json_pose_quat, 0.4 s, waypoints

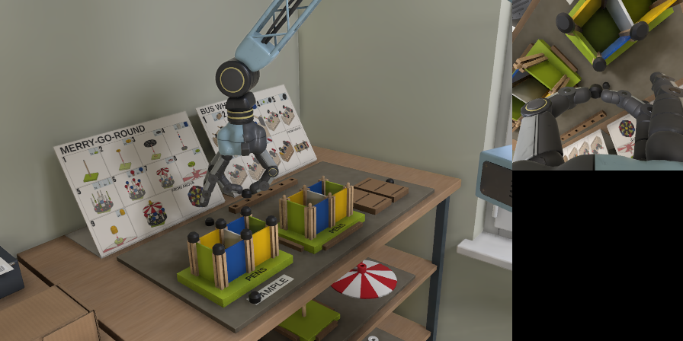R 645 456 155, 1 0 -100, 35 94 0, 16, tips 0 -23 160, 30 98 175, 0 15 160, -30 95 176. Camera -377 849 627, 86 -36 -36, -40 -91 -5
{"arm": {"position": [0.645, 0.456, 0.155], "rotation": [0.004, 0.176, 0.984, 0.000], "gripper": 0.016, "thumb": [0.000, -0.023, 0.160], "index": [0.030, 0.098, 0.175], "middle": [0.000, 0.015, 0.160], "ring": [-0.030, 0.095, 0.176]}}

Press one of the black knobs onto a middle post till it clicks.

{"arm": {"position": [0.660, 0.336, 0.154], "rotation": [0.003, 0.188, 0.982, -0.002], "gripper": 0.002, "thumb": [0.000, 0.001, 0.144], "middle": [0.000, -0.016, 0.137], "ring": [-0.030, 0.094, 0.176]}}
